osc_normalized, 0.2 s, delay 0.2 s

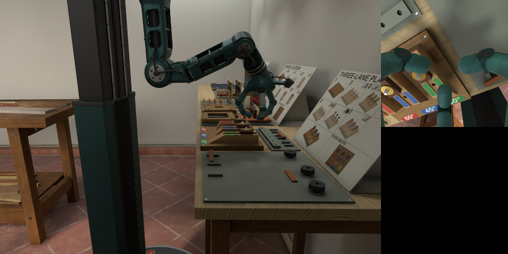R 389 47 115, 1 0 -100, -76 -65 -1, 36, tips 0 -26 136, 22 13 136, -23 13 136. Base. Camera 356 -823 321, -21 94 -26, 98 21 -1

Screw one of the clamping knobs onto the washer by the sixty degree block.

[0.000, 0.000, 0.000, 0.000, 0.000, 0.000, -0.19, 0.000, -0.209, 0.091, 0.183, 0.107, 0.090, -0.177, 0.108, 0.091, 0.000, 0.000, 0.000]
